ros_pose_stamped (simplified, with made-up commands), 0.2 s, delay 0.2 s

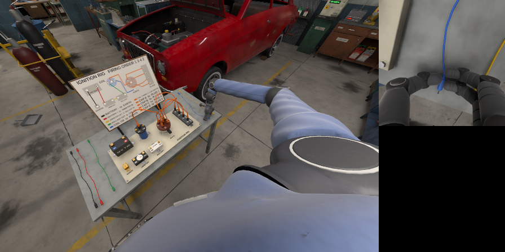R 772 -530 821, 0 0 -100, 62 -79 0, 2, tips 0 -11 157, 15 14 159, -15 13 159. Base. Camera 124 -41 1723, 55 -26 -79, -43 -90 0
pose: {position: {x: 0.7715, y: -0.5295, z: 0.8213}, orientation: {x: 0.946, y: 0.325, z: 0.002, w: 0.001}}
gripper: {position: 0.0024}
thumb: {thumb_x: 0.0000, thumb_y: -0.0112, thumb_z: 0.1570}
index: {index_x: 0.0152, index_y: 0.0141, index_z: 0.1586}
middle: {middle_x: -0.0152, middle_y: 0.0135, middle_z: 0.1590}
base: {forward: 0.0000, left: 0.0000, turn_left: 0.000}

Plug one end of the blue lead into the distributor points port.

pose: {position: {x: 0.7492, y: -0.4971, z: 0.8653}, orientation: {x: 0.928, y: 0.347, z: 0.117, w: -0.060}}
gripper: {position: 0.0000}
thumb: {thumb_x: 0.0000, thumb_y: 0.0024, thumb_z: 0.1488}
index: {index_x: 0.0152, index_y: 0.0032, index_z: 0.1537}
middle: {middle_x: -0.0152, middle_y: -0.0001, middle_z: 0.1529}
base: {forward: -0.0001, left: -0.0001, turn_left: -0.001}
